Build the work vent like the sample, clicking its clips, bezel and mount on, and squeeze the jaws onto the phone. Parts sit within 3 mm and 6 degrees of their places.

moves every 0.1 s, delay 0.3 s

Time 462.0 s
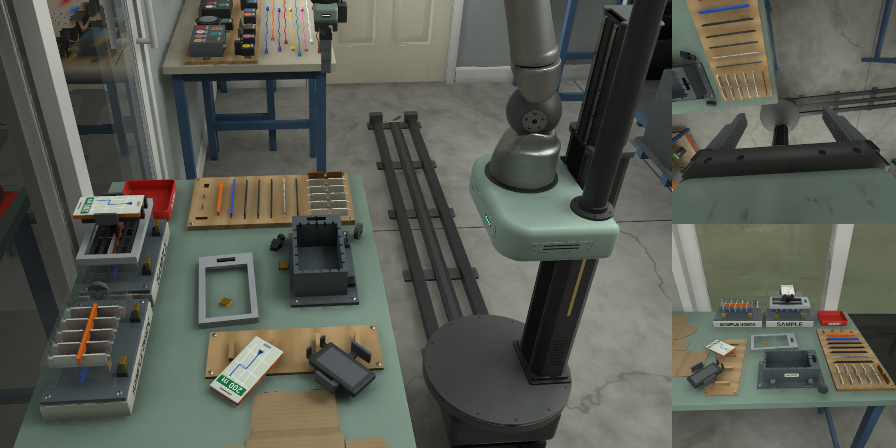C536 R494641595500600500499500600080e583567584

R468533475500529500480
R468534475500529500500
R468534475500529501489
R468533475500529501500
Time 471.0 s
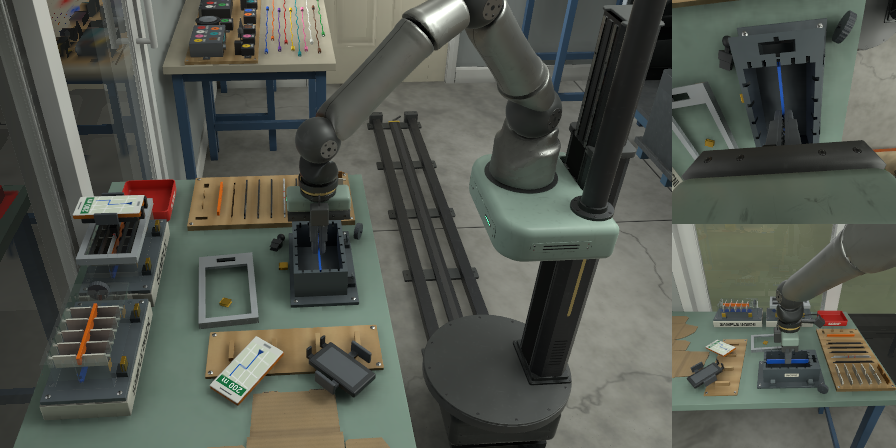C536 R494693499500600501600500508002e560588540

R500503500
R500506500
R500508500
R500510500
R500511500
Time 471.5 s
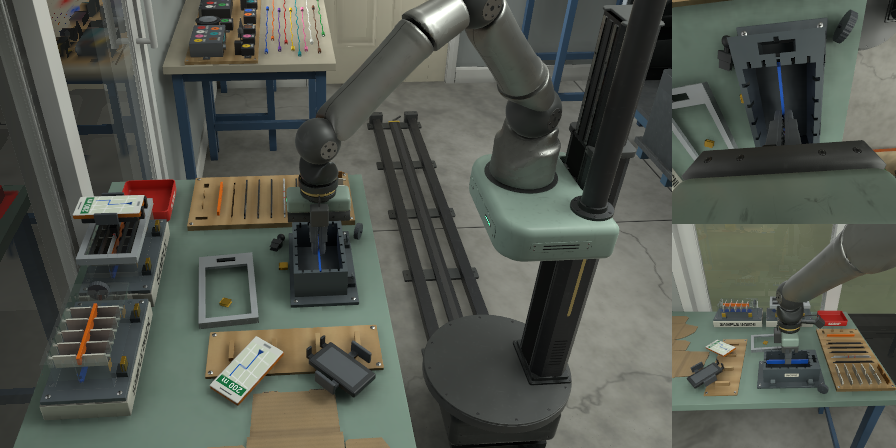C536 R494694499500600500600500508002e559588539

R500511500
R500510500
R500507500
R499505500500500500514
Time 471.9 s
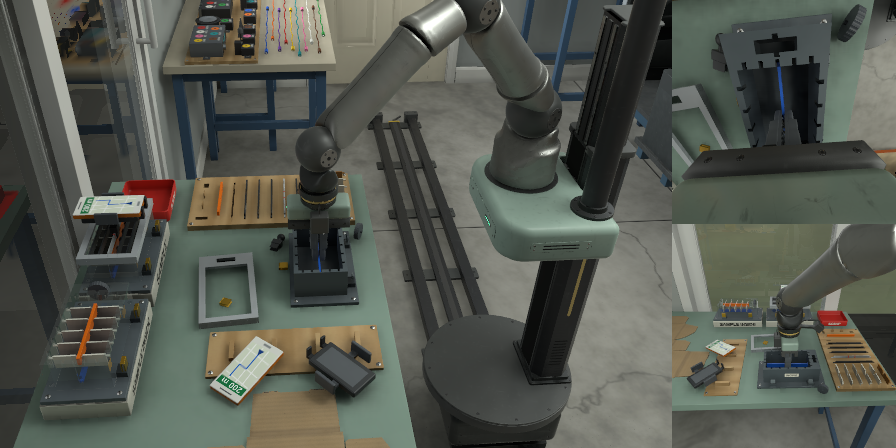C536 R494699499500600501600500508002e558590538

R500503500
R500501500
hold
hold
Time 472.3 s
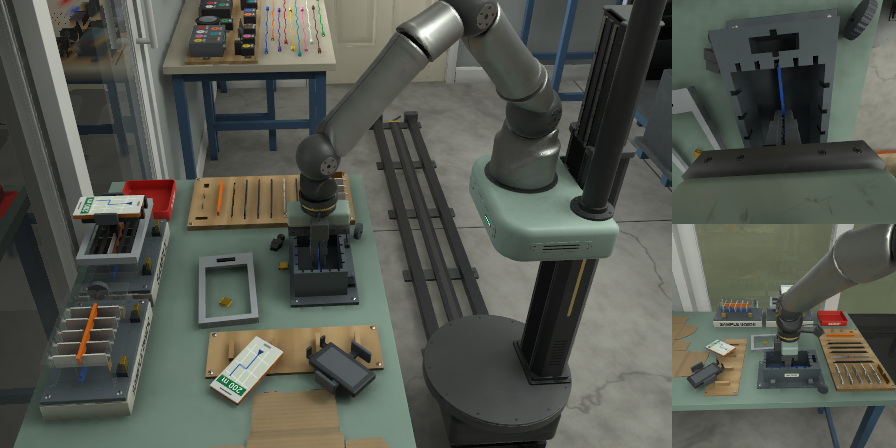C536 R494702499500600500600500508016e557591538

hold
R500497500
R500493500
R500487500
R500482500
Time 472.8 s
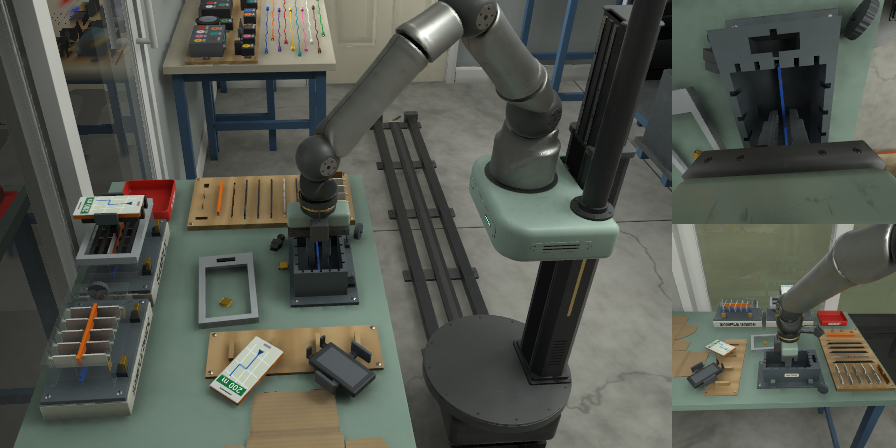C536 R494701499500600501600500508016e557591538

R500479501500499500500e505491510
R501480504500496500500
R501482511500489500500
R502484517500482500500
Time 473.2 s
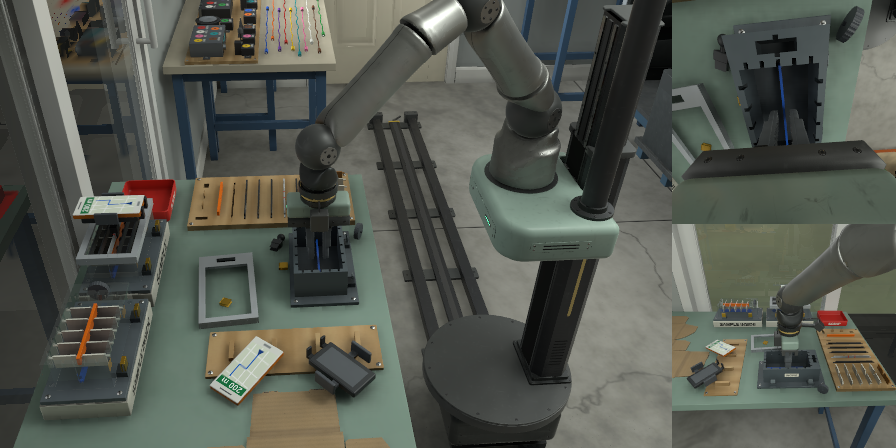C536 R494694499500600500600500508016e559588540

R503486525500474500500
R504489531500467500500
R504492534500464499500
R504496535500463499500
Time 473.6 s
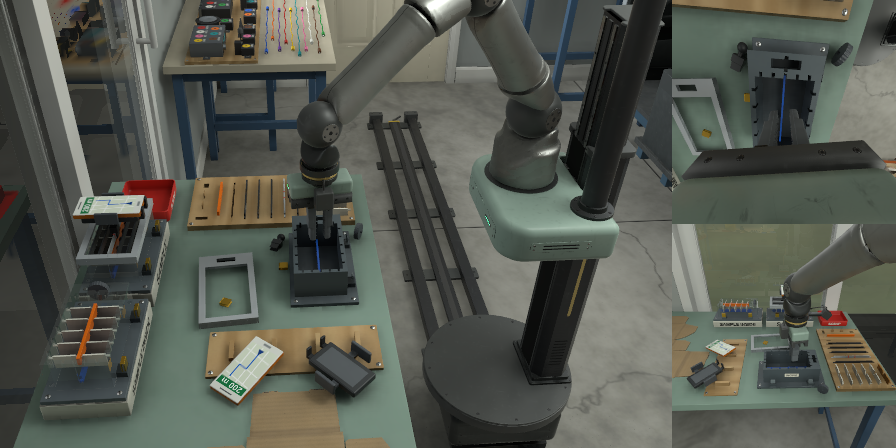C536 R495687507499600500594501535016e562582548

R504500535500462500500
R504504536501462500500
R504509535501462500500
R504513535500463499500
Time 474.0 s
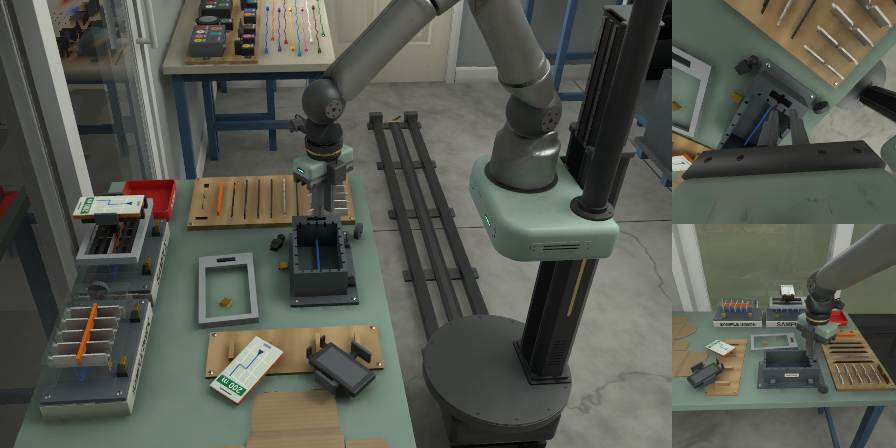C536 R496685522499600500561501579016e564578559

R504515533500465499500
R503515528500470500500
R502514517500481500500
R501513506
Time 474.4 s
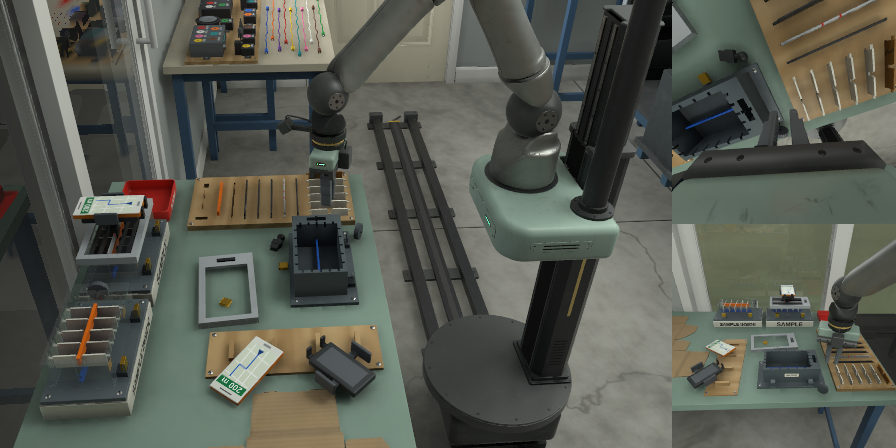C536 R498690537500600500509500600016e563576567

hold
R500502500
hold
hold
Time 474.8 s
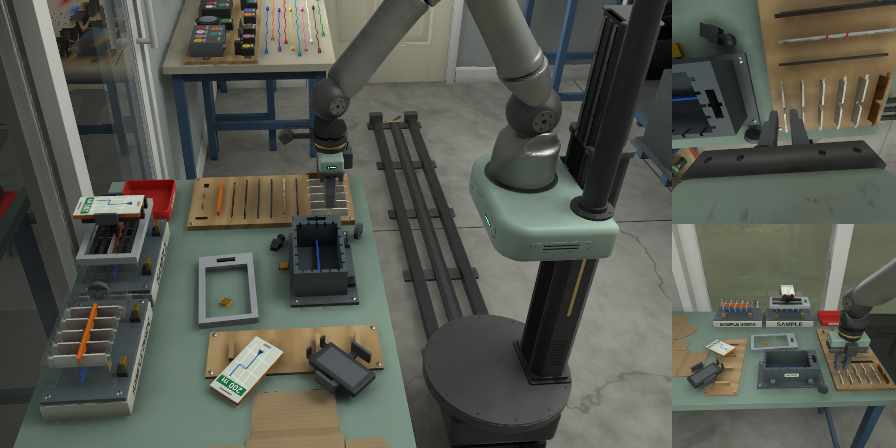C536 R499695542500600500492500600016e561577570

hold
R500506500
R500512501
R500514501
R500514500
R500511500
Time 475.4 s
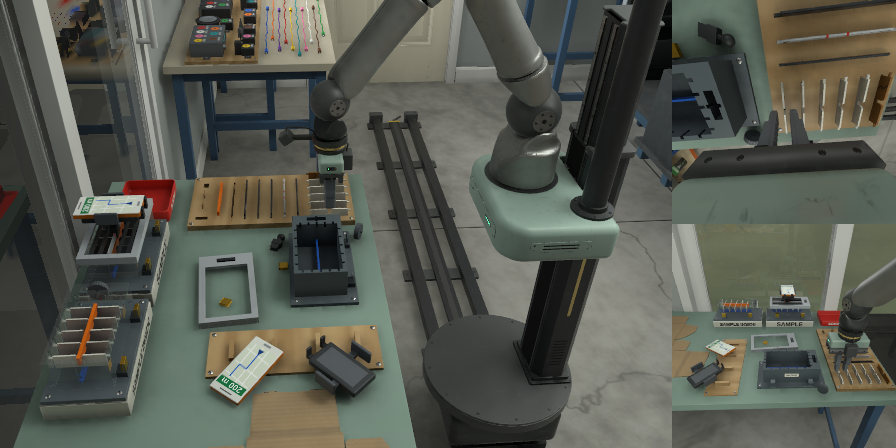C536 R499697542500600500493500600016e559578569

R500507500
hold
hold
R500500500500499500484
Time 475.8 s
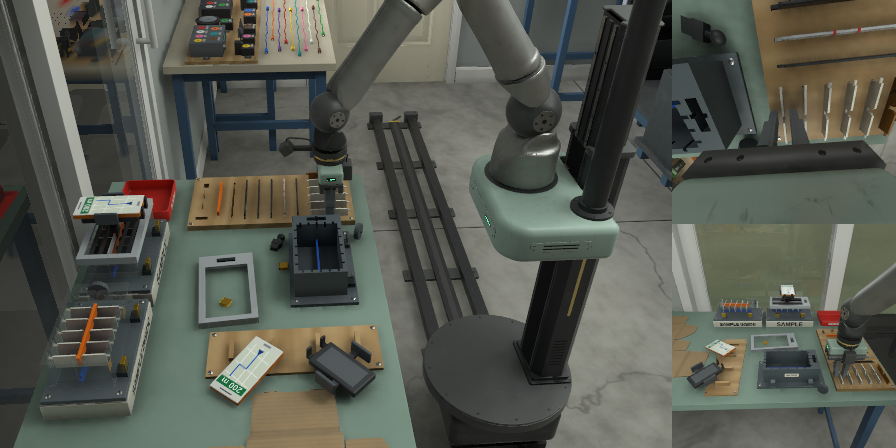C536 R498702542500600500493500600016e557580568

hold
hold
hold
hold
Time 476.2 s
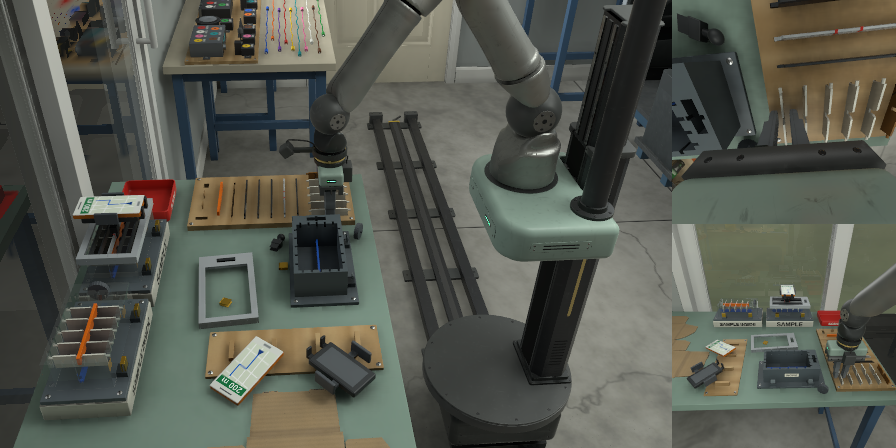C536 R499703542500600500492500600002e557580568

hold
R500495500
R500488499
R499478491
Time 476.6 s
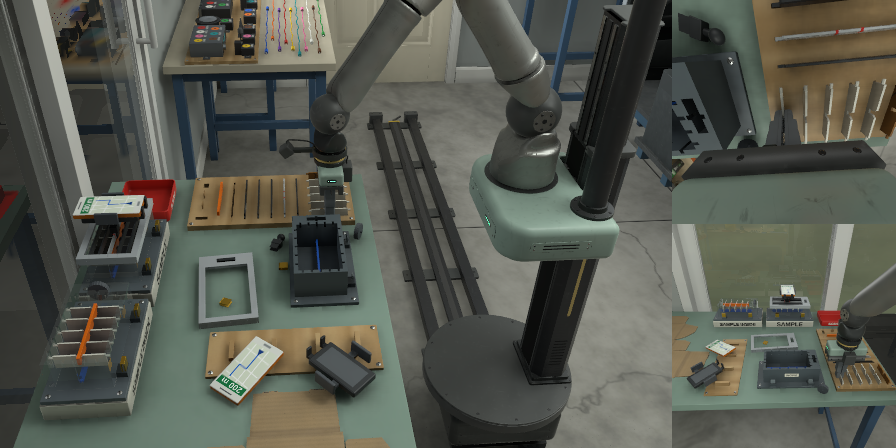C536 R499703542500600500492500600002e557580568

R498470480
R498466470
R498467465
R497469462
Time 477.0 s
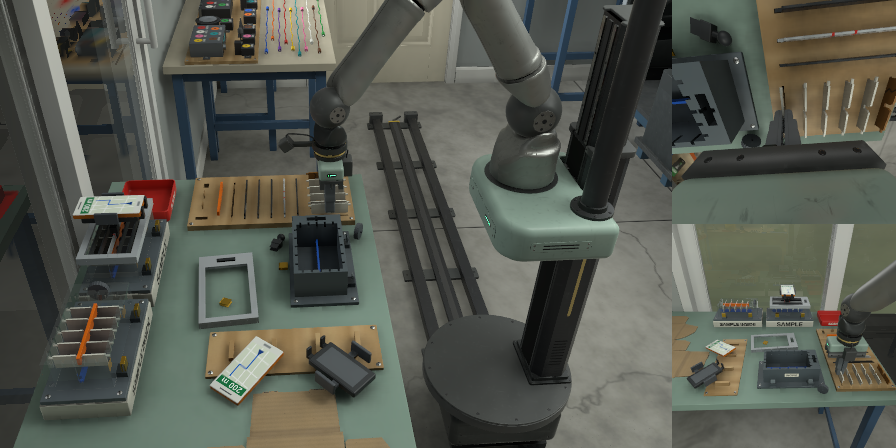C536 R498696539500600500492500600002e561577568

R497472461
R498479460
R497487459
R496497457
